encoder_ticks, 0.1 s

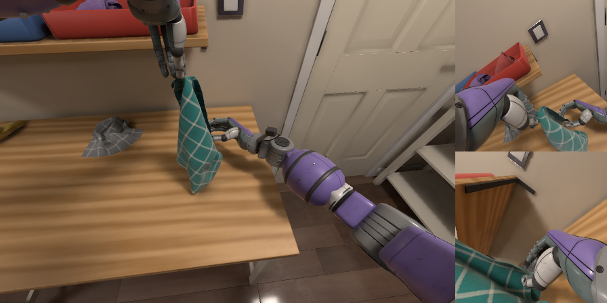R joints 57 25 -43 74 137 -30 -9, 581 15 937, -9 100 0, 100 9 0, 27, tips 15 25 124, 21 67 125, 4 67 125, -12 69 121. L joints 134 30 -87 106 72 -93 82, 526 49 1152, 2 0 -100, -99 -14 -2, 0, tips 15 -38 125, 20 -52 126, 4 -46 123, -12 -47 122. Torso joints 439. Base. Head -6 49. Camera 161 -8 1320, 66 -7 -75, -10 -99 0
2697,2334,1558,2886,3605,1708,1941,27,15,25,124,21,67,125,4,67,125,-12,69,121,3574,2385,1061,3253,2863,986,2982,0,15,-38,125,20,-52,126,4,-46,123,-12,-47,122,439,0,0,2048,1982,2602

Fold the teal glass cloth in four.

2693,2336,1559,2892,3605,1710,1943,20,15,28,124,21,62,125,4,62,125,-12,65,121,3574,2385,1061,3253,2863,986,2982,0,18,-70,110,19,-31,117,5,-42,121,-12,-47,122,439,0,0,2048,1983,2601
